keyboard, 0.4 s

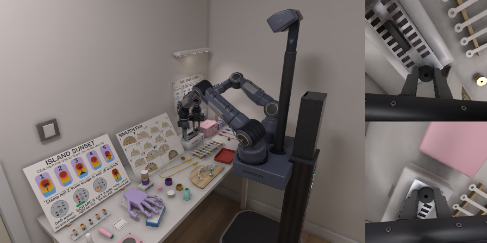R 80 703 1584, 0 100 0, 100 0 -9, 25. L -10 702 1467, 0 100 0, 23 0 -97, 24. Base. Camera 1595, -1 37 93, 100 3 0

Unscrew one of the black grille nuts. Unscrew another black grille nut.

R> q1 z11 L> q1 z13
